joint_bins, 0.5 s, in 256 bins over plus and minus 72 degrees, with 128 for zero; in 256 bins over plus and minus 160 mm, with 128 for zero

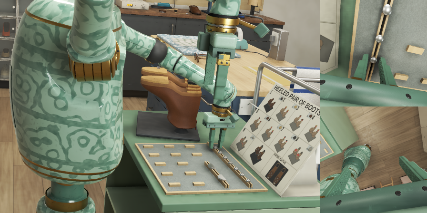R joints 13 130 10 122 164 -100 61, 319 -352 432, 0 0 -100, 0 -100 0, 110. L joints 69 49 -86 74 101 -84 -28, 509 365 35, -1 1 -100, -98 -20 1, 25. Torso joints 368. Base. Camera 84 -1454 702, 11 95 -28, 99 -8 10

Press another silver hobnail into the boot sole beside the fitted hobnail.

128 128 128 128 128 128 128 255 128 128 128 128 128 129 127 0 128 128 128 128
